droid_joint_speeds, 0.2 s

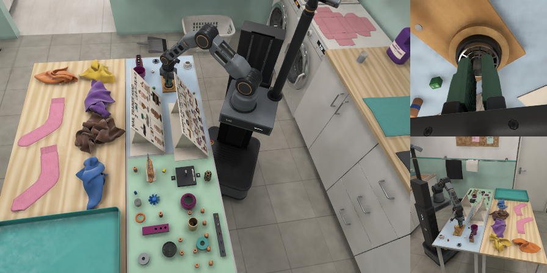R joints 102 51 90 0 38 -98, -42 -496 62, 0 -1 -100, 6 100 -1, 11. Torso joints 558. Base. Camera 1156 16 1347, -55 -11 -83, -29 95 7

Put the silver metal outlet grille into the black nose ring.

[0.00, 0.06, -0.02, 0.00, -0.04, 0.00, 0.93, 0.000, 0.000, 0.000, 0.00]
